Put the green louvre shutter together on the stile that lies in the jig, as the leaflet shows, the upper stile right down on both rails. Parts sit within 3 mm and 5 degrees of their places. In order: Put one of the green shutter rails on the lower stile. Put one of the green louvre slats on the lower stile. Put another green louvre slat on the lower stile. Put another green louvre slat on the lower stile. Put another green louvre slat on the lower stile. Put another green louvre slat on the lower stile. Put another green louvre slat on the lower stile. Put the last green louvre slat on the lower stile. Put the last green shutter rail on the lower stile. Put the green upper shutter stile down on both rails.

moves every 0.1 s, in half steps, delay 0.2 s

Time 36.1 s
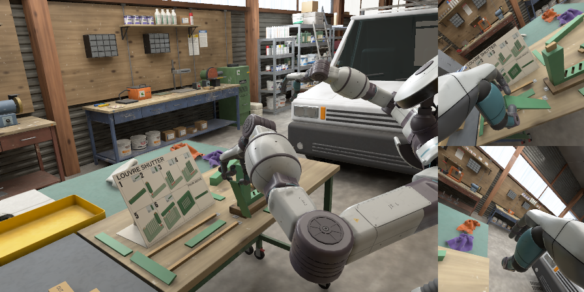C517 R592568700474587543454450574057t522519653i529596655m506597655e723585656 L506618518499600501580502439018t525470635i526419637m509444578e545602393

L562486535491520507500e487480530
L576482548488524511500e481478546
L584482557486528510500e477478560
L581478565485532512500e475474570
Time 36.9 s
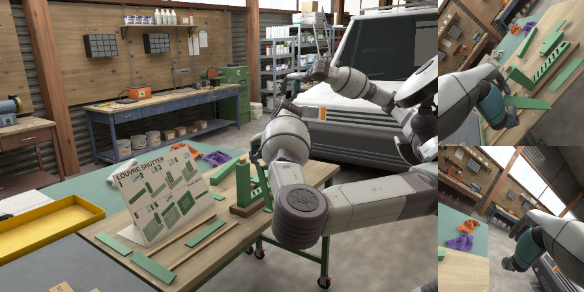C517 R592568700474587543454450574057t522519653i529596655m506597655e723584656 L534611540480597488551500414018t524470635i526419637m509444578e537593416

L527480592492532516500e490472590
L512480598492532516500e493474587
L503482599494532517500e497478586
L494488595497532516500
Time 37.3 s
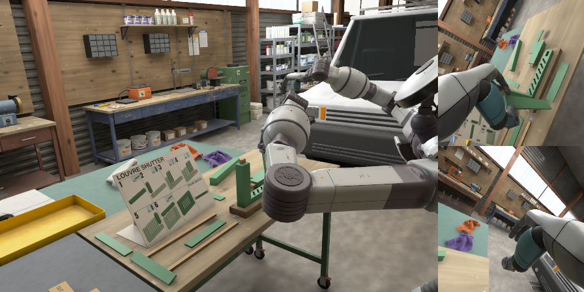C517 R592568700474587543454450574057t522519653i529596655m506597655e723584656 L539606559466593487529498404018t524470635i526419637m509444578e534587436

L485498586497528514500
L476508563500522513500
L469518540501516509500
L467520516502508505500
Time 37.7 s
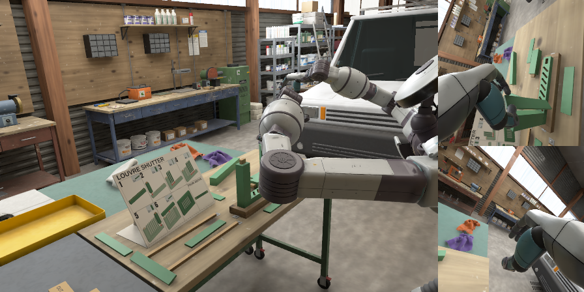C517 R592569700474587543454450574057t522519653i529596655m506597655e723584656 L536605578454588492510496401018t524470635i526419637m509444578e535585450

L468518499501504503500
L475514493
L483508494
L493504495502500501500
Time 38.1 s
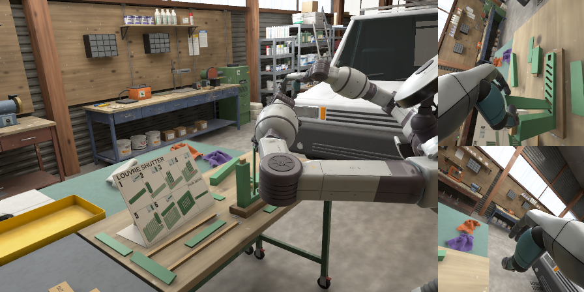C517 R592568700474587543454450574057t522519653i529596655m506597655e723584656 L530609580452587494505496400018t524470635i526419637m509444578e534588450

hold
L500500500
hold
L498500499
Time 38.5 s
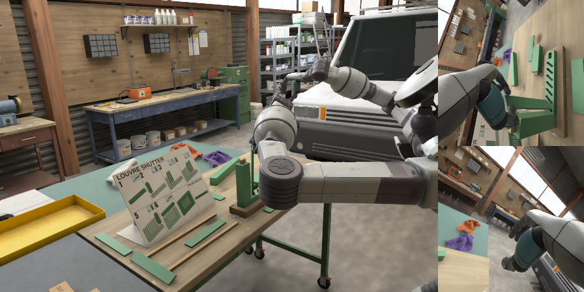C517 R592568700474587543454450574057t522519653i529596655m506597655e723584656 L529609579451587495505497400018t524470635i526419637m509444578e534589449

L493500495500498500500
L487502493500496500500
L487506493e500492494
L491508495500498500500e500494494
L495508496e499504496
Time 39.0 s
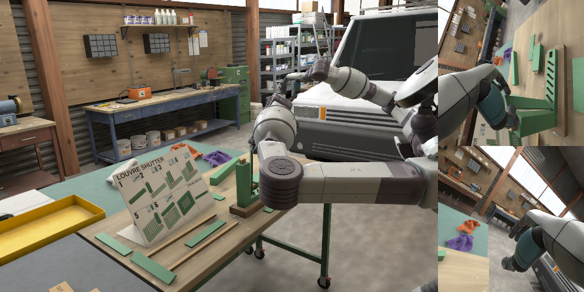C517 R592568700474587543454450574057t522519653i529596655m506597655e723584656 L527609578452587494507497400018t524470635i526419637m509444578e534589447

L499510497
L500510500
L500506500
hold
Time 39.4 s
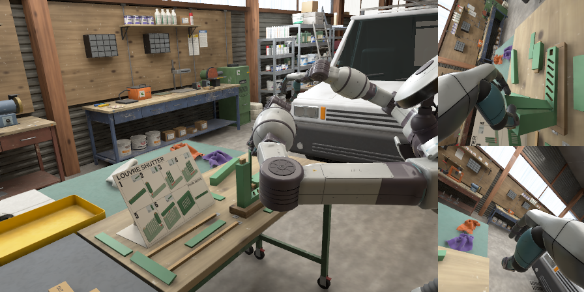C517 R592568700474587543454450574057t522519653i529596655m506597655e723584656 L526611578452587494508497400018t524470635i526419637m509444578e534590447

L500502500
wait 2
L498502499
L497504497501498498500
L496506494503498497500
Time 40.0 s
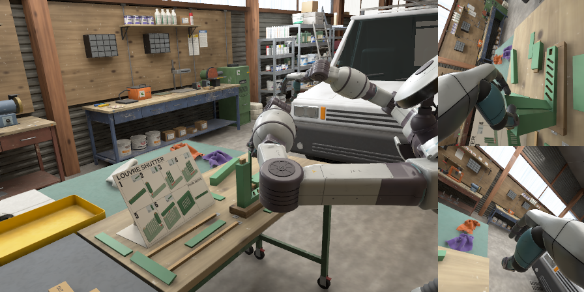C517 R592568700474587543454450574057t522519653i529596655m506597655e723584656 L526612578452587494508497400018t524470635i526419637m509444578e534590447

L494510494504498495500
L496514494503500497500
L499516497
L500514500
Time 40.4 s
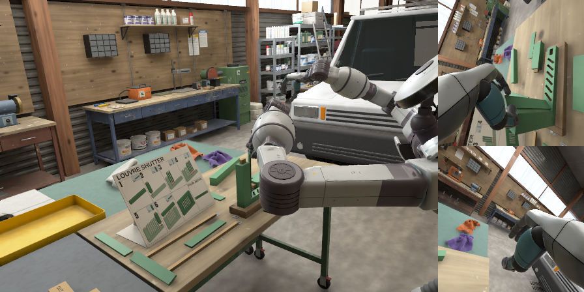C517 R592568700474587543454450574057t522519653i529596655m506597655e723584656 L525614576454589495509499400018t524470635i526419637m509444578e534593444

L500510500
hold
L498504499
hold
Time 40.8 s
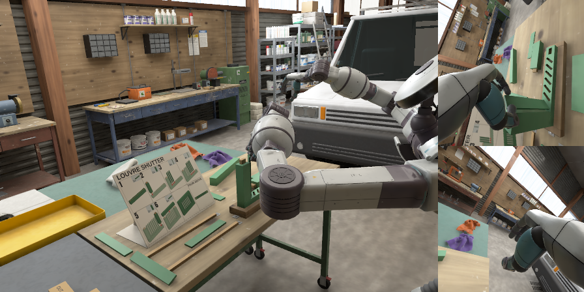C517 R592568700474587543454450574057t522519653i529596655m506597655e723584656 L525616576454589495508499400018t524470635i526419637m509444578e534594444

hold
Lt500489496i503513495
L498500499t500496498i501505498
Lt500501500i499500500
Li499499500
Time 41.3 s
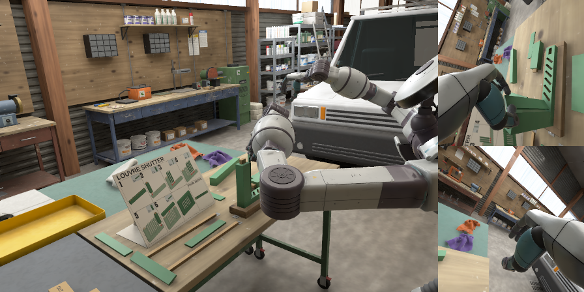C517 R592568700474587543454450574057t522519653i529596655m506597655e723584656 L525616576454589496508499400018t524470635i526419637m509444578e534594444

Lt500502500i500499500
Li500497500m500500502
Lt500504499i499493499m500501507
Lt500506501i499491499m500502509
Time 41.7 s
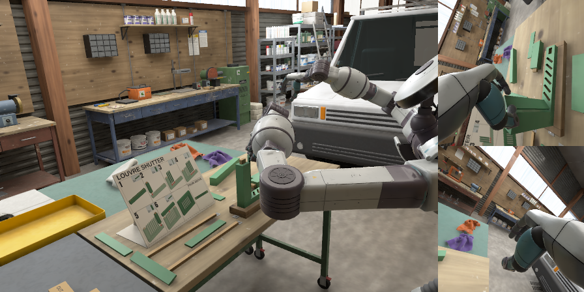C517 R592568700474587543454450574057t522519653i529596655m506597655e723584656 L525616576454589495509499400020t524472635i526418637m509444578e534594444

L499496502t497508507i498490502m500501509
L499488502t497509512i498490508m500500507
L502474501t498508514i497491513
L504462499t502511511i498491514m500500503
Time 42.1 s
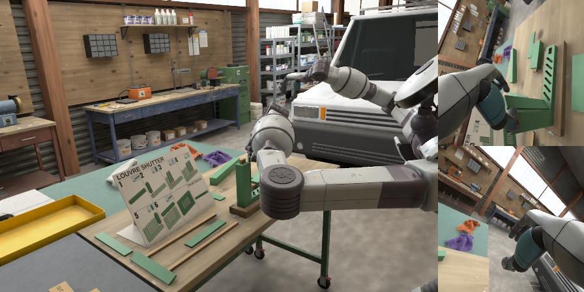C517 R592568700474587543454450574057t522519653i529596655m506597655e723584656 L525616576454589495509499400033t523479640i524406638m509446589e534593444

L508452496501496498500t502507506
L510446489501492498500t501503502i500497504e501462503
L509448475500486494500t501499500
L505456457499480491500t501499500
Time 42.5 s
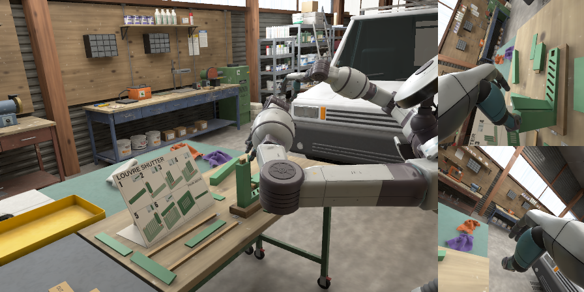C517 R592568700474587543454450574057t522519653i529596655m506597655e723584656 L526607576455589495511499401050t523491653i521395654m509446593e534588445

L501470443500472487500t498499500
L499476436501466485500
L497488435501466485500
L499496438501466485500e502492465
